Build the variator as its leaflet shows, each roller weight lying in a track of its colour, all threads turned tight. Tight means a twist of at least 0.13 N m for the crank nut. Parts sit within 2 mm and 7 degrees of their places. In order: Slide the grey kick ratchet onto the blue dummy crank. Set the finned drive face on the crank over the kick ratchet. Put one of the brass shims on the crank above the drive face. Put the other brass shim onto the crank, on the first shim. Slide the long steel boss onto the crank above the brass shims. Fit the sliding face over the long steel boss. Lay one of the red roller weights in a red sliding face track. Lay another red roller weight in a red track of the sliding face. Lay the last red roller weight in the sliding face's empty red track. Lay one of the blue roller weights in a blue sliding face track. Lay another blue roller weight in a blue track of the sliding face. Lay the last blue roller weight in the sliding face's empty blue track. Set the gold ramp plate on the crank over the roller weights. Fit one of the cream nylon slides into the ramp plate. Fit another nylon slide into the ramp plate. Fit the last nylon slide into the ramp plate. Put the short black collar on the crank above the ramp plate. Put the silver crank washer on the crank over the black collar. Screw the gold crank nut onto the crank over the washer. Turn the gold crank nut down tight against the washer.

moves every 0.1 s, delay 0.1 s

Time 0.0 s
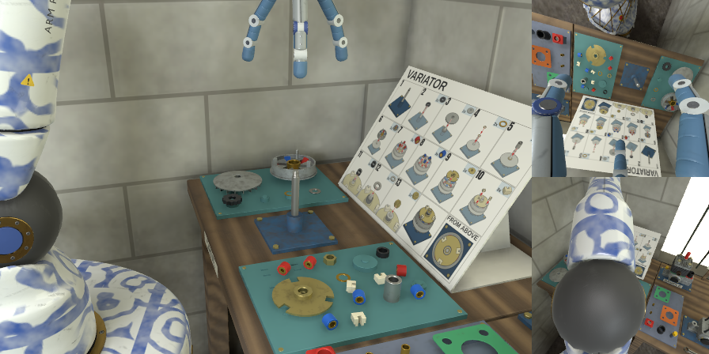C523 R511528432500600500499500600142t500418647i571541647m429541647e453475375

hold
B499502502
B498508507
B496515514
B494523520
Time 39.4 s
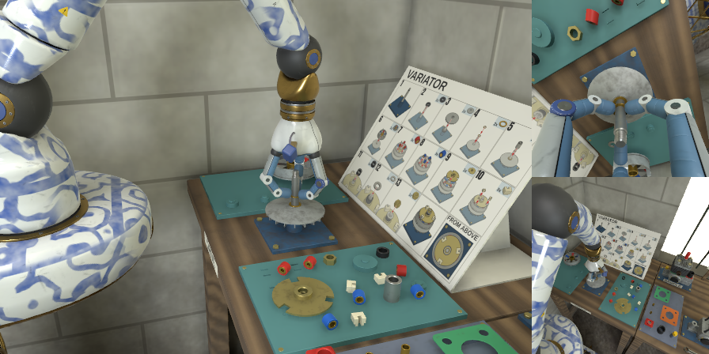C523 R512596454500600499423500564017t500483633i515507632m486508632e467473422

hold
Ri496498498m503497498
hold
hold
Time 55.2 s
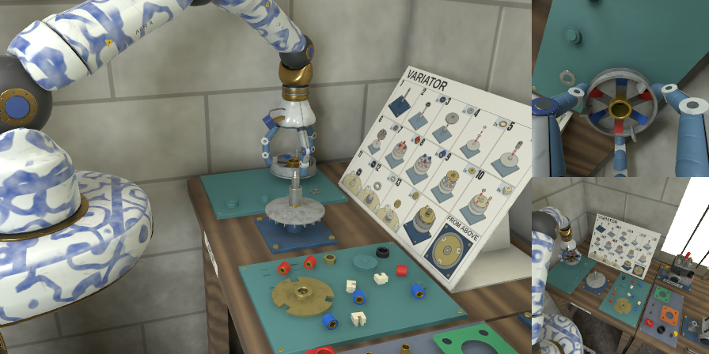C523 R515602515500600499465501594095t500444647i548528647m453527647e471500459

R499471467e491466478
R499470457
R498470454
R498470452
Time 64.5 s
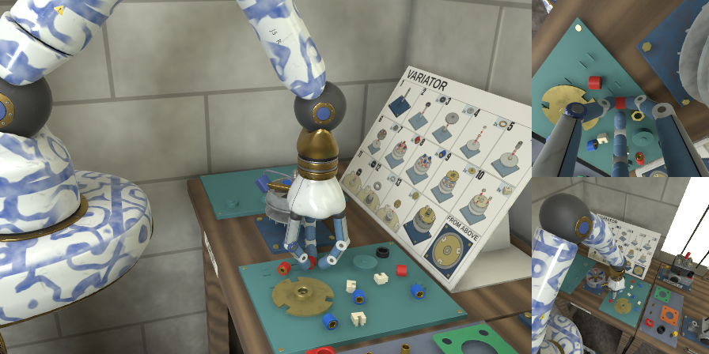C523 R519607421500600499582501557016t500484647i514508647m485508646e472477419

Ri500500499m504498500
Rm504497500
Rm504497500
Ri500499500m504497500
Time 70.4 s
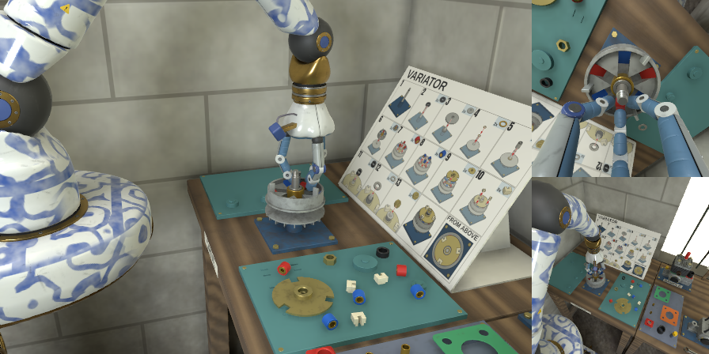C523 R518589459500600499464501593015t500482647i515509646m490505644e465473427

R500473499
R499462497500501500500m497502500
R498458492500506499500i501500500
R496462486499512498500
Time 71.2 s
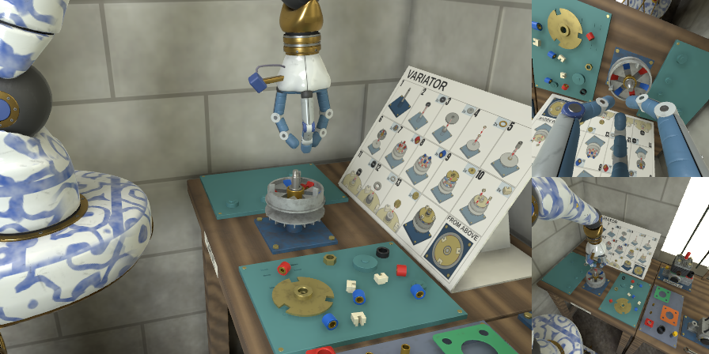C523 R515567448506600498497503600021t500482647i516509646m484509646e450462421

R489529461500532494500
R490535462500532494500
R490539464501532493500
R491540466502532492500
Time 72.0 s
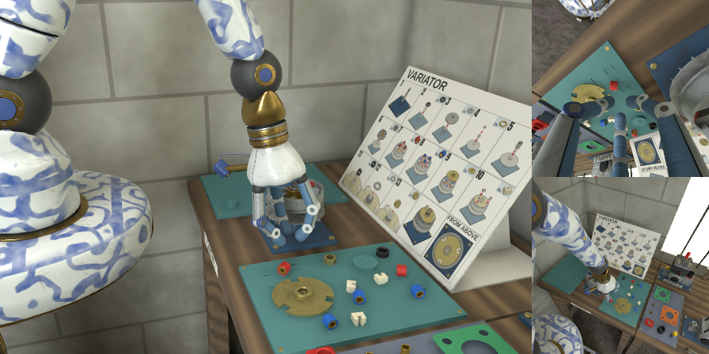C523 R508596419520597490577491563021t500482647i516509646m484509646e453464423

R498507494501507498500
hold
R500500500
hold
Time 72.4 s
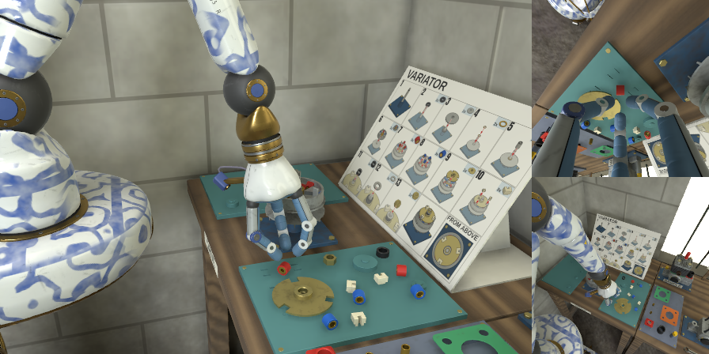C523 R507599417522597489582488556021t500482647i516509646m484509646e456466425

hold
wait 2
R500505500t500497500i503502500m498501500
R500510500499501500500
R500514500
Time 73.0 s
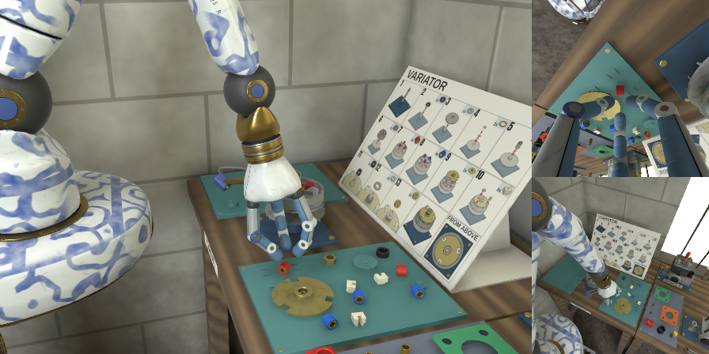C523 R507600417522597489582488556022t500481647i516509646m483509646e456466426

R500515501
R500512500
R500507500
hold
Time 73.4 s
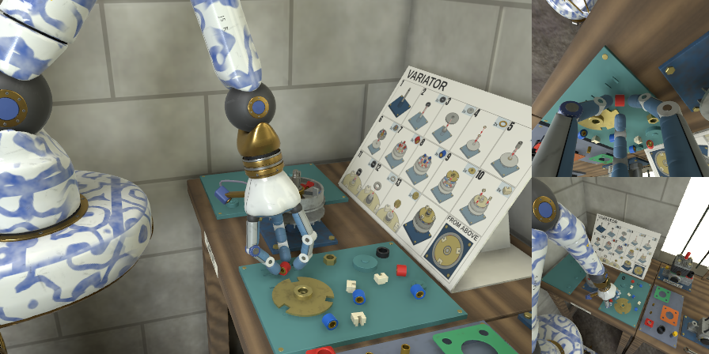C523 R507606417522597488582488555026t500479647i519511646m482510646e461470429

R500501499
hold
R500500500
Rt500503500i498499500m502499500
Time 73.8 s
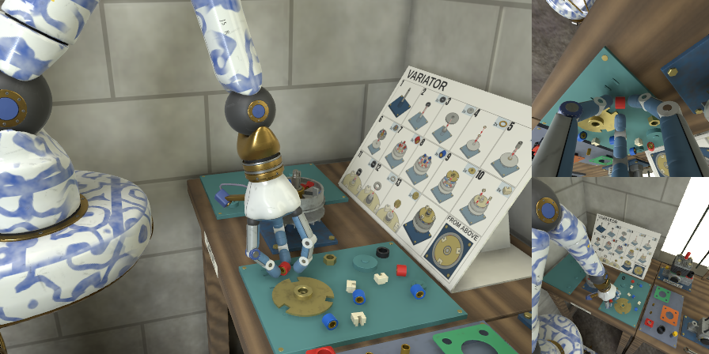C523 R507607417522597488582488555026t500479647i519511646m482510646e462471429

Rt500506500i496498500m504498500
Rm504498500
Rt500506500i496498500m504498500
Rt500506500i496498500m504498500
Rt500501500i500499500m504498500
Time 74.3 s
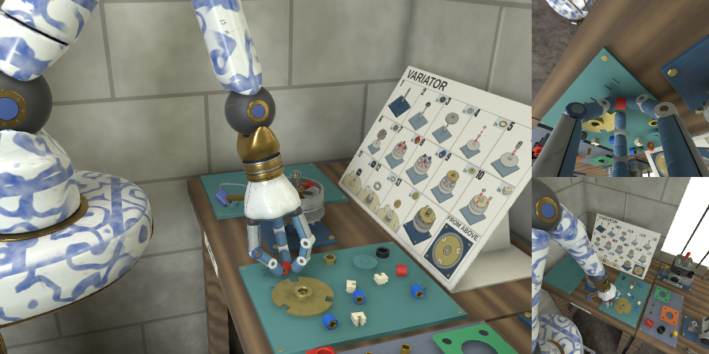C523 R507607417522597488582488555017t500485647i515509647m486508647e462471429

Rt500499499i501500500m504497500
Rm504497500
Rm505497500
Rm505497500
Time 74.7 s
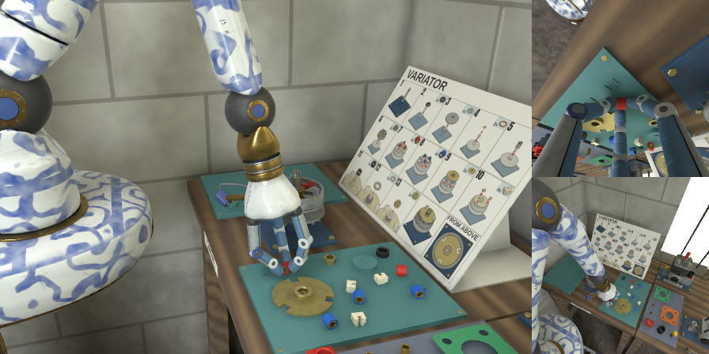C523 R507607417522597488582488555014t500485647i516509647m490505647e462471429

Rt500504499i495497498m504498498
Rt500505498i493496497m504498496
Rm504498496
Rt500505498i493496497m505498497
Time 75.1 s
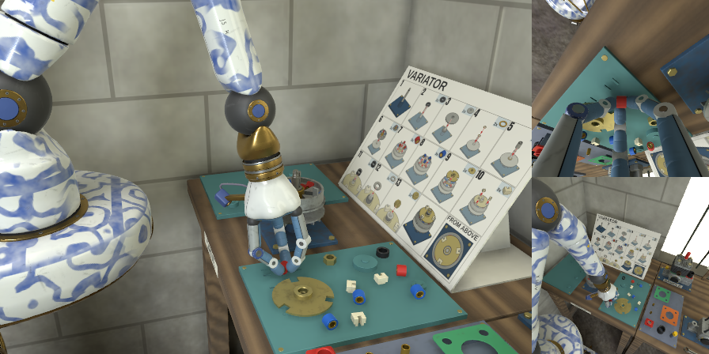C523 R507606417522597488582488555010t500486646i515509647m493504646e462471429

R500499500t500505498i493495496m506497497
R500496500
R500491500
R500483501
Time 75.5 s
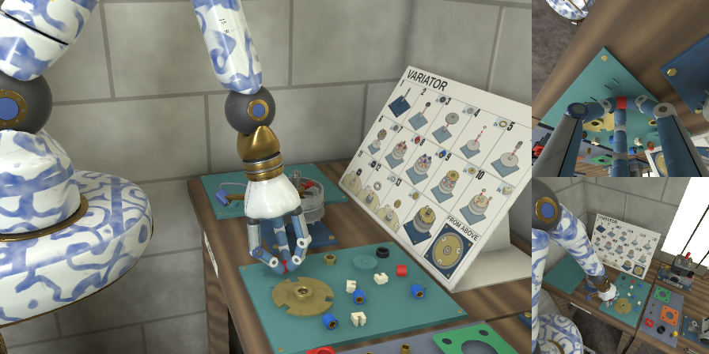C523 R507606417522597488582488555009t500487646i514509646m493504646e461470429

R501476503501502501500
R502471509504509502500
R505469515506518503500t500506497i493495496
R507470522507524505500t500507497i491494496m507496496
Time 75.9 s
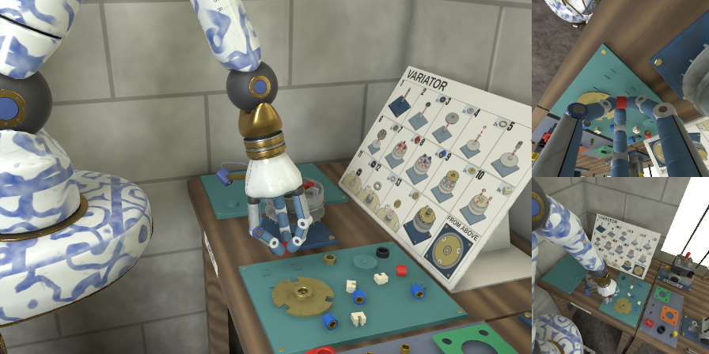C523 R508597419520597489586488550009t500487646i514509646m493504646e454465425

R508474527508528506500t500507496i490494495m508496495e491497505
R509478530508529507500t500508496i490493494
R510481532507529507500
R510485533506527506500
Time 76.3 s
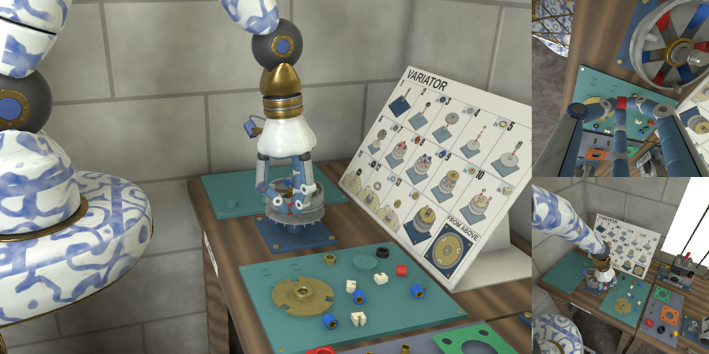C523 R511585430509599494599492512008t500487646i513509646m494503645e450463426

R510488533504522506500
R508491527503513504500
R505494519
R502497509t500506497i492494496m505497497
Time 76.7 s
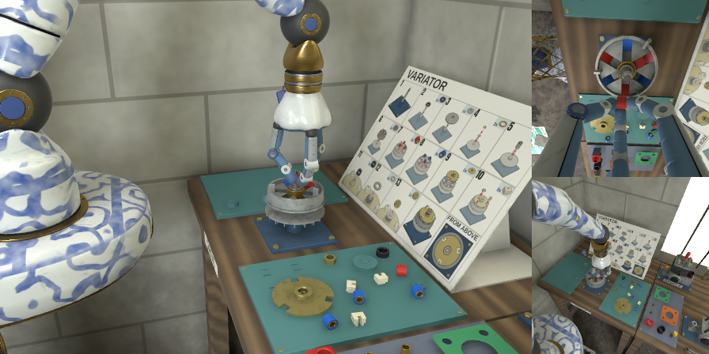C523 R514580443500600499598500480008t500487646i513509646m494503645e452466431

Rt500505498i494495497m504498498
hold
R500500500
hold
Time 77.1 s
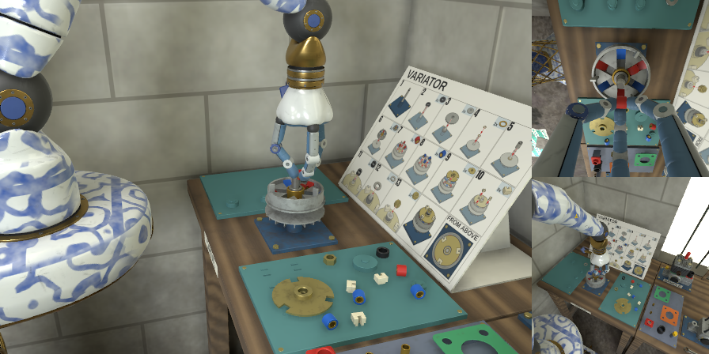C523 R515579446500600499598500480009t500487646i514509646m493504646e452466432

hold
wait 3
R500500499
hold
hold
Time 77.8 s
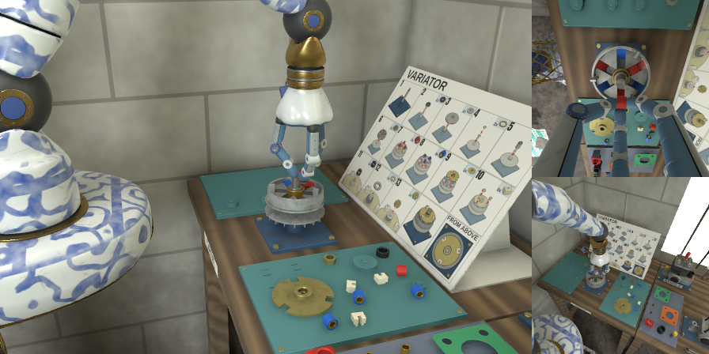C523 R515579446500600499598500480009t500487646i514509646m493504646e452466432

hold
R500506500500498500500
R500513500500496500500
R500520500500496500500
R499521500
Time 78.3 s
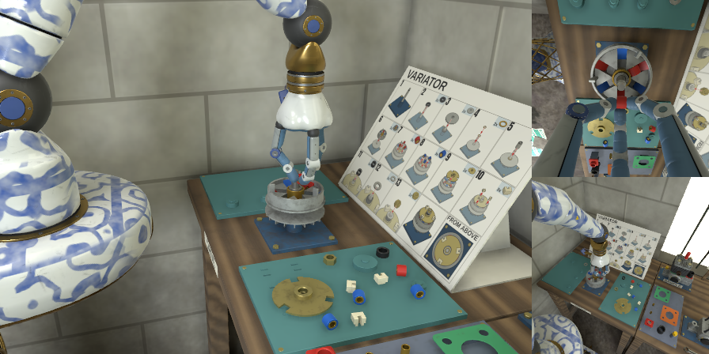C523 R515582446500600499598500483009t500487646i514509646m493504646e454467433

R499517500500499500500
R500510500
hold
Rt499506497i493494496m504498498
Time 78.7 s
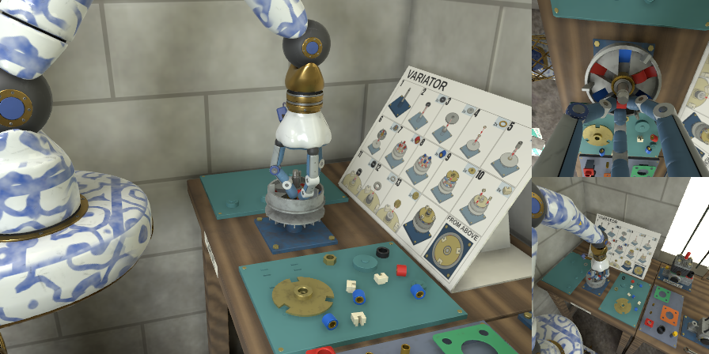C523 R515589446500600499599500485009t500487646i514509646m493504646e457469434

Rt499507496i491493495
Rt499508496i490492494m505497497
Rt499506497i492494496m504497498
Rt500502499i497498499m501499499
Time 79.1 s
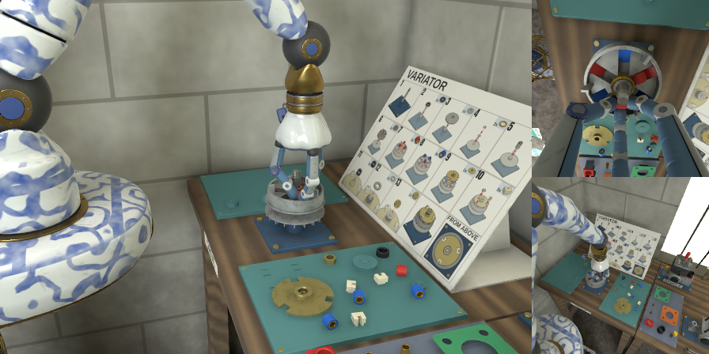C523 R515589446500600499599500485008t500487646i514509646m493504645e457470434

Rt500499500i501500500m499500500
Rt500498500i501501500m499501500
Rt500498500i502501500m498501500
Rt500498500i502501500m497502501
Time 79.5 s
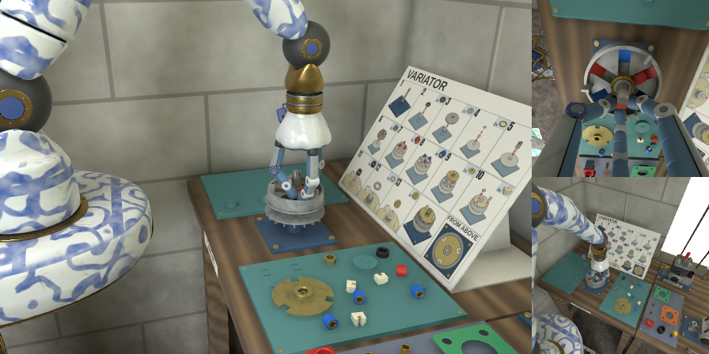C523 R515589446500600499599500485011t500486646i515510647m493503645e457469434

Rt500498500i503501500m496503501
Rm495503501
Rm495503501
Rm494503502
